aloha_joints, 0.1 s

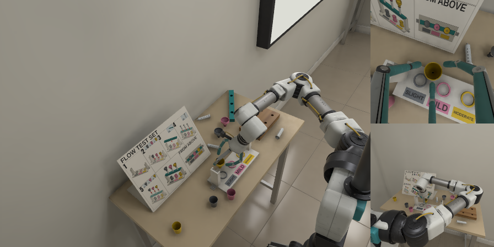R joints 98 47 -85 123 -111 81 3, 530 -75 74, 48 12 -87, -20 -95 -25, 61, tips 0 -36 200, 32 19 199, -32 19 199. Torso joints 299. Base. Camera 107 629 1133, 47 -54 -69, -82 -57 -11
[1.703, 0.814, -1.487, 2.144, -1.938, 1.412, 0.051, 0.35, 0.000, -0.036, 0.200, 0.032, 0.019, 0.199, -0.032, 0.019, 0.199, 0.299, 0.000, 0.000, 0.000]

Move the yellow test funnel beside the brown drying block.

[1.678, 0.804, -1.501, 2.126, -1.972, 1.391, 0.049, 0.35, 0.000, -0.037, 0.200, 0.032, 0.019, 0.199, -0.032, 0.019, 0.199, 0.299, 0.000, 0.000, 0.000]
